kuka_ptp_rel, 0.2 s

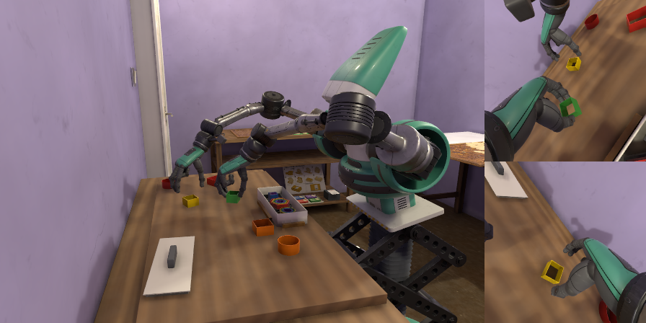R joints 133 41 -124 88 99 -42 21, 659 -163 914, 1 0 -100, 92 40 1, 80, tips 15 -1 125, 24 95 125, 7 95 125, -10 40 66, -22 39 59. L joints 134 25 -112 109 77 -54 67, 527 -39 919, 2 -2 -100, -91 41 -2, 32, tips 14 -20 124, 24 -67 125, 6 -68 126, -10 -43 56, -22 -42 51. Torso joints 155. Base. Camera 681 980 1282, -18 -95 -24, -98 19 -3

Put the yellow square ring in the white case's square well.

R: PTP_REL {A1 -0.30, A2 -0.11, A3 0.00, A4 -0.38, A5 0.33, A6 -0.15, A7 0.04}
L: PTP_REL {A1 2.03, A2 -4.01, A3 1.41, A4 5.70, A5 -2.64, A6 -6.45, A7 15.68}
L: GRIP(17.0)
SET_torso({t1 1.4})
